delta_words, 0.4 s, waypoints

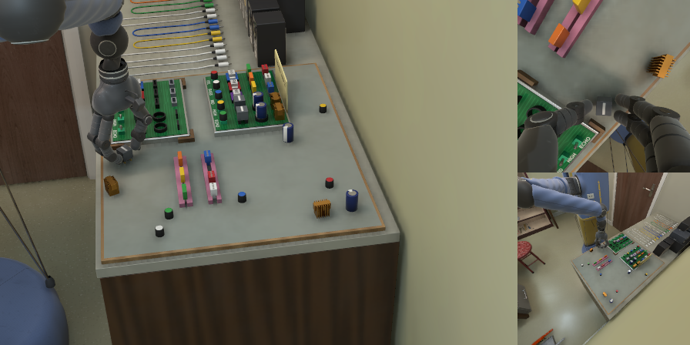R -326 1067 1563, -1 100 0, -73 0 -68, 36, tips 0 -30 177, 15 28 178, -15 28 178. Base. Camera 1112, -2 59 81, 100 3 0

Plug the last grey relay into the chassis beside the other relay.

R right 0 close 10t500505500i500496500m500496500 B500500500
